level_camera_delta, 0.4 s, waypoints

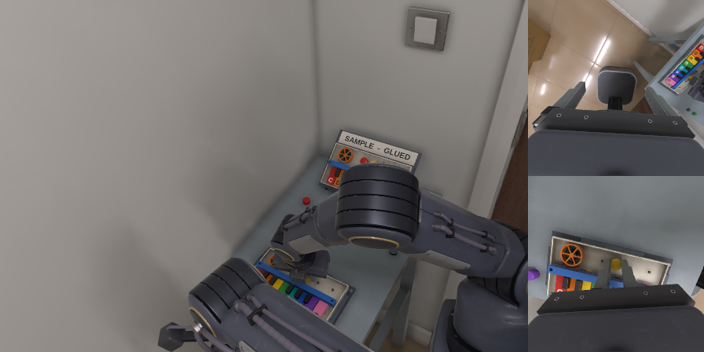R -6 873 601, 8 96 28, 96 0 -29, 19. L -86 637 260, 0 100 0, 14 0 99, 110. Base. Camera 901, -8 68 73, 99 12 0

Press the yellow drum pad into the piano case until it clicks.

R500500500500500500515 L500500500500500500500 B500500500
